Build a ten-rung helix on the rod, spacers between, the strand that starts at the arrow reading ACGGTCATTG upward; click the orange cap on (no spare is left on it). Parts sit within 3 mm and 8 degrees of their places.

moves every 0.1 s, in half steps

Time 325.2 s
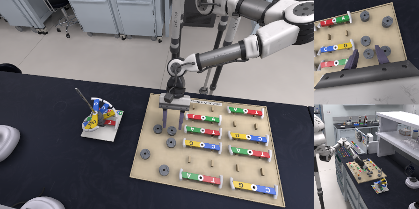C557 R509651317491577436401500514049e597573360

R500530500
R500544500
R500546500
R500534500e496518494
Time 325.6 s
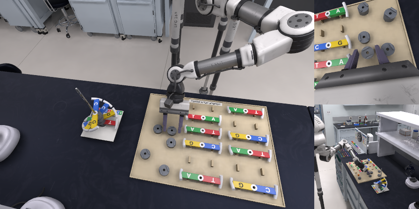C557 R509659317491577437401500514049e597579359

R500522500
hold
hold
hold
R500500500500500500481
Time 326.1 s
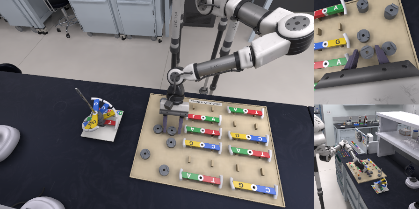C557 R509662317491577436401500514049e596580358

hold
hold
hold
hold
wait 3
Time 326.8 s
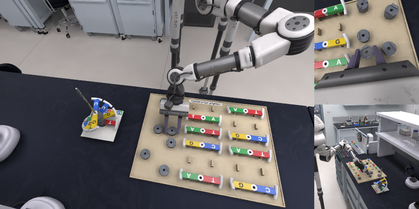C557 R509662317491577436401500514038e596580358

R500486500
R499470502
R489446502500506500500
R473428505500512500500e497450507
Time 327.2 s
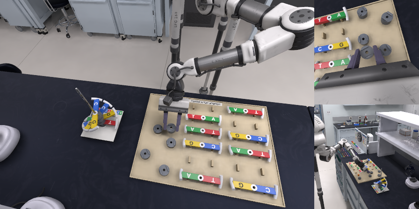C557 R507653318489577437401500517038e597576359

R452420508500520500500e485442505
R433420513500526500500e474446501
R422422516500532500500e470452500
R419424517500534500500e473464498
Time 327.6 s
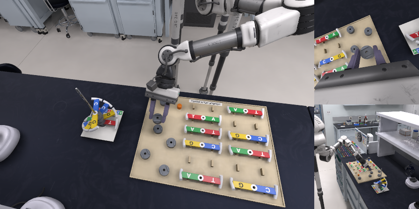C557 R494638320479577440406500533038e592565360

R420424515500534500500e482496491
R419424517499534502500e476502489
R420424515499532502500e469488491
R419424517500532500500e462476492
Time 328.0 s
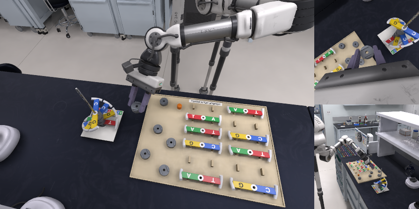C557 R475620323463577448419500558038e586562358

R418424519500534500500e463498486
R418424519499534502500e460516481
R419428517499534502500e453510483
R419430517500534500500e445496486
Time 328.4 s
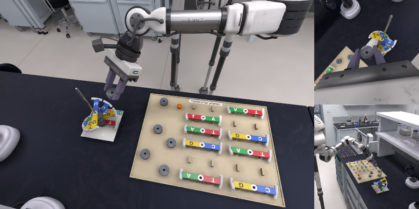C557 R457604327451577459436500577038e577562354

R423438518498532499500
R429452518499528502500
R442472512499522502500
R457488507500516500500
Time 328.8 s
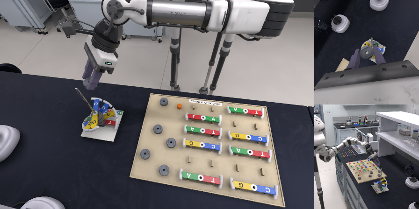C557 R443595330444577469452500588038e566562352

R473496505500510500500
R483502504
R490502503499502502500
hold
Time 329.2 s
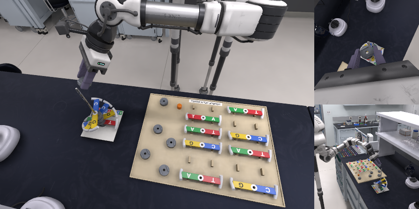C557 R439595331443576471455500589038e562562351

R500502500500502500500
R500500500
R500500500
hold
hold
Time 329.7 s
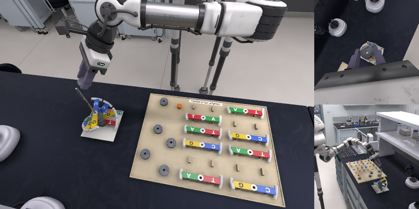C557 R439595331442576471456500590038e562563351

R490500498
R480500497
R470502495
R467504492500498500500
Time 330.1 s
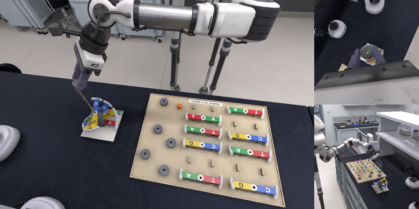C557 R434595330442577471456500590038e558563351

R470506493
R478506496
R490508498
R498510499
